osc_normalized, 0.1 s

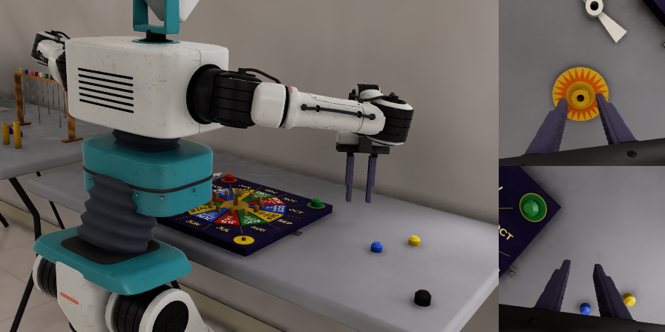R 502 -286 79, -11 -7 -99, 58 -81 0, 39. L 405 380 52, 0 0 -100, -62 -79 0, 48. Base. Camera -773 -906 573, 76 58 -29, 62 -79 4

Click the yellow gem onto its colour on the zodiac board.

[-0.007, -0.144, 0.000, -0.021, 0.030, -0.026, 0.40, 0.000, 0.000, 0.000, 0.000, 0.000, 0.000, 0.25, 0.000, 0.000, 0.000]
